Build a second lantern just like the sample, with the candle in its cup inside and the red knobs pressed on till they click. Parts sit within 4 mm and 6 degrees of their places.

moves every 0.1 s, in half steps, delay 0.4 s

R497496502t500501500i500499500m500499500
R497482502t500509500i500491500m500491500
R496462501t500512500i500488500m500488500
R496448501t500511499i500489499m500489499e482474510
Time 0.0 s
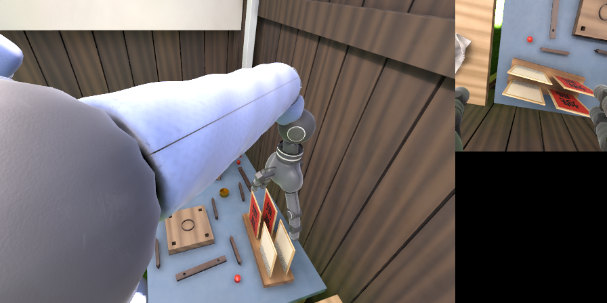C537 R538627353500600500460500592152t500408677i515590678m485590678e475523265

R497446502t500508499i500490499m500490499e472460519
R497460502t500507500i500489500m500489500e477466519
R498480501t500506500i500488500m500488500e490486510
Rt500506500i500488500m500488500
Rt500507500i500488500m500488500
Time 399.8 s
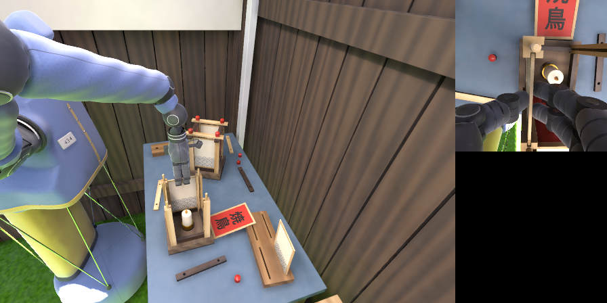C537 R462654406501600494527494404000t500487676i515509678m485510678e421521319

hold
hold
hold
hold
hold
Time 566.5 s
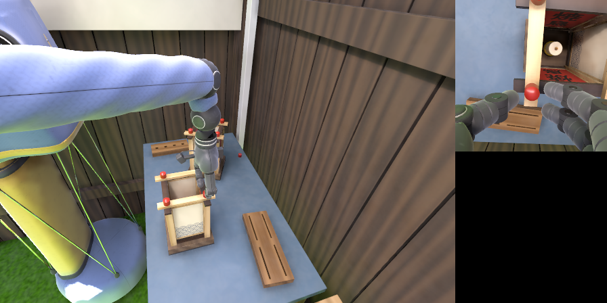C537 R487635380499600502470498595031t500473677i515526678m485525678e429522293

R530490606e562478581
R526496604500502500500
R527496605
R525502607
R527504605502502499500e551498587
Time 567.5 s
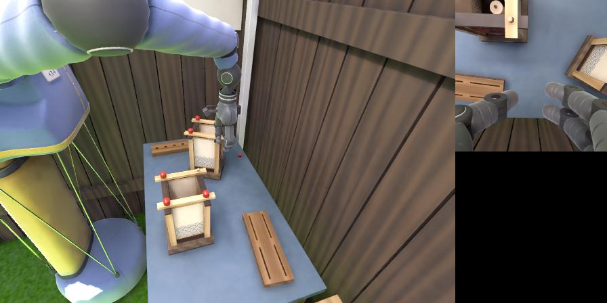C537 R502625431498600501473498596032t500472677i515527678m485526678e457508334

R528520603502502499500e532518595
R526522601502502499500
R526524601
R526528601501502497500
R525532599e518530602
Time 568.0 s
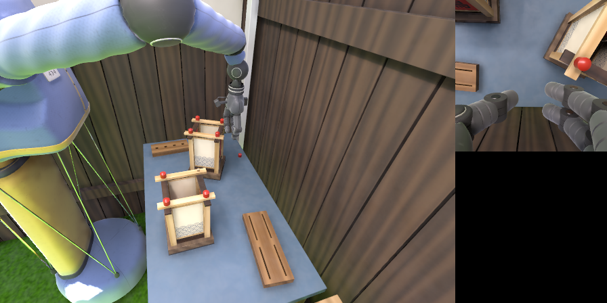C537 R511631459498600501475498597032t500472677i515527678m485526678e469510361

R526538597
R526542597
R525548592501502497500
R524554588
R523562582e498554599
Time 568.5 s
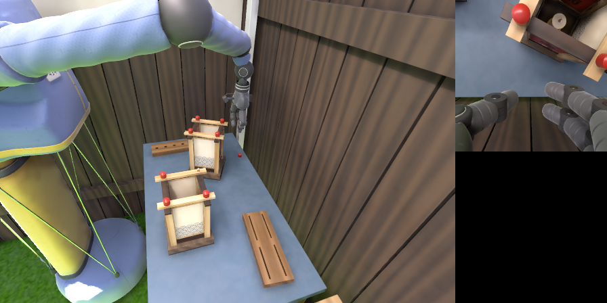C537 R519639487498600501476498597032t500472677i515527678m485526678e475517389

R520570574501502497500
R516580562
R511592548
R507600527
R502606510e495578535
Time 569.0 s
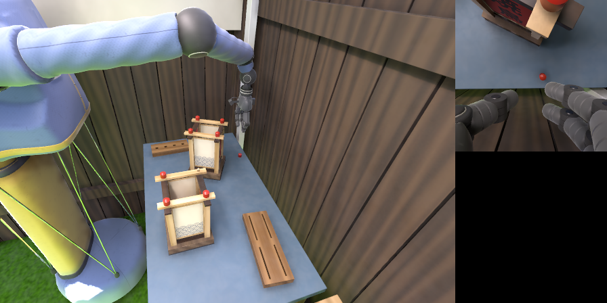C537 R526654511498600501477498597032t500472677i515527678m485526678e476529418

R502606499e493578525
R498600497e493578522
R497582495e491566516
R496558498e491546516
R497528499
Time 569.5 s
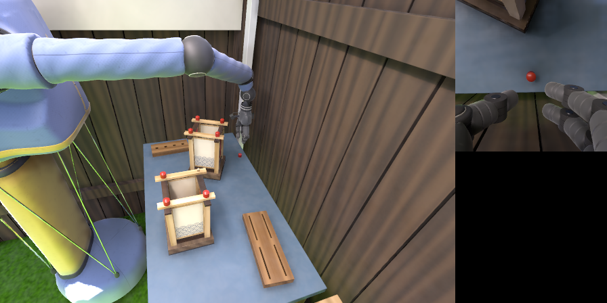C537 R528682521498600501478498597032t500472677i515527678m485526678e474548435

R499506498
R499498498
hold
hold
hold
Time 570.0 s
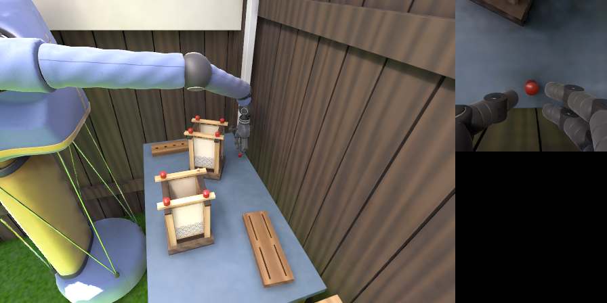C537 R528698520498600502478498597032t500472677i515527678m485526678e473561438

hold
R497498499
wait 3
R496518501
R493540500
R493542500
R498530501
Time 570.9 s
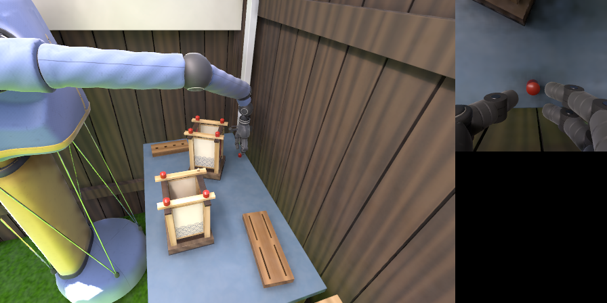C537 R528698520499600502478498597032t500472677i515527678m485526678e473562438

R498514501
hold
hold
Rt500504500i500495500m500495500
Rt500505500i500494500m500494500
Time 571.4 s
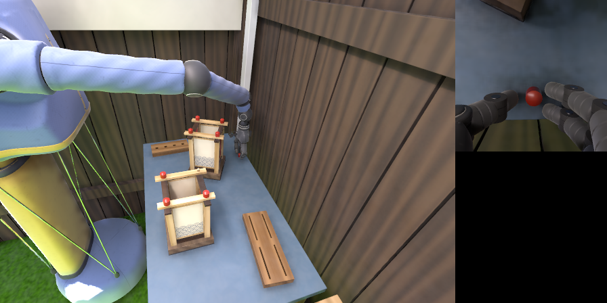C537 R528707520499600501478498598032t500472677i515527678m485526678e472568440

Rt500505500
Rt500505500i500494500m500494500
Rt500505500i500494500m500494500
Rt500505500i500494500m500494500
Rt500505500i500494500m500494500
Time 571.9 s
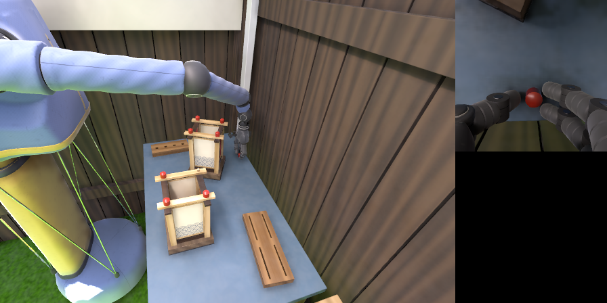C537 R528707520499600502478498598024t500476677i515522678m485522678e472568440

Rt500500499i500498500m500499500
Rt500505498i500496498m500496498
Rt500510495i500492496m500492496
Rt500515494i500490495m500489495
hold
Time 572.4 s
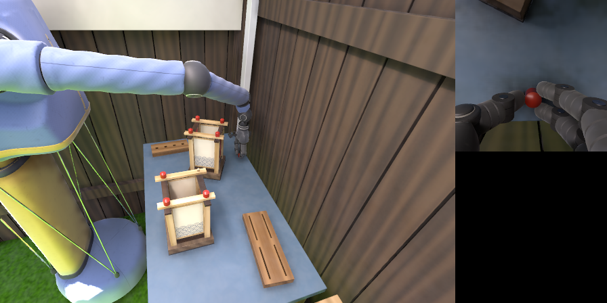C537 R528707520499600502478498598012t500481677i515516679m485516679e472568440

Rt500512495m500492497
Ri500490496
hold
R498494501
R498474501
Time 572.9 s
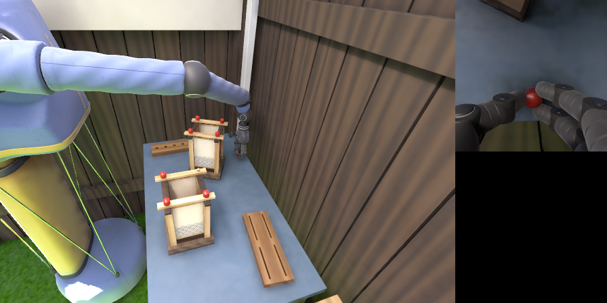C537 R528707520499600502478498598008t500483676i515515678m485513677e472568440

R496450501
R497422499
R497400499e506434488
R498390501
R498390501
R496390501
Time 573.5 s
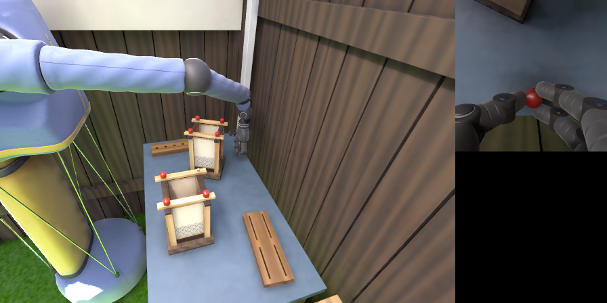C537 R528702520499600502478498597008t500483675i515515678m485513677e473565438

R495390496
R490392482e500430476
R483396473
R478402457
R472410446499498503500
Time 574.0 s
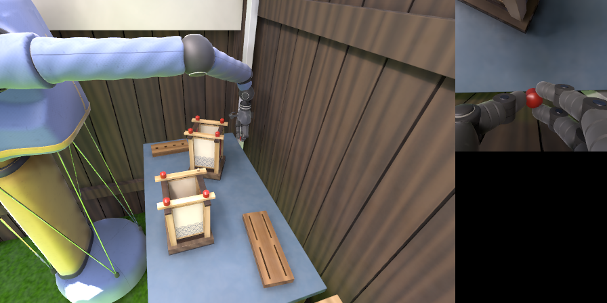C537 R528674520500600502478498597008t500483675i515515678m485512677e475545431

R467420435
R464430427e498452421
R461440420498498501500t500511496i500489496m500495499e495454416
R459446416e492460408
R456454412499498503500e491472406
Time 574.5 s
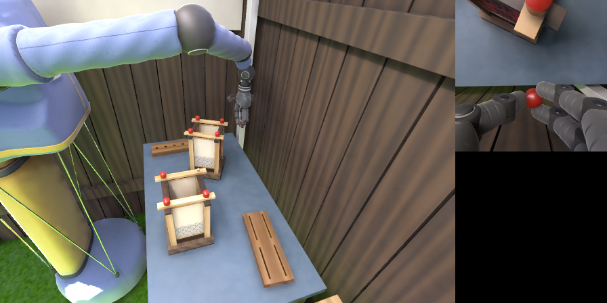C537 R523647510500600502477498597007t500484675i515515678m485511677e476526416

R454460410e488476406
R455466407e484478407
R454472405498498504500
R453476404
R453482404498498501500
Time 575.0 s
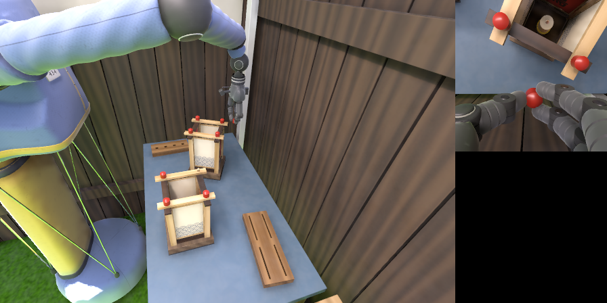C537 R513631488500600502476498597007t500484676i515515678m485512678e474513389

R453486404498498501500e471494403
R453490404e468494408
R453494404e461482413
R453498404499498503500e454472420
R453502404e452486414
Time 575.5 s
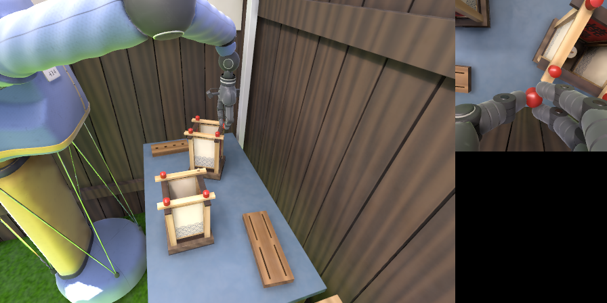C537 R502624462500600502474498597008t500483676i515515678m485513678e468508361

R451508405498498501500e456510409
R453516404e456522409
R455522407498498501500e455526414
R460534421e463534426
R468542440498498501500m500493497e473536443
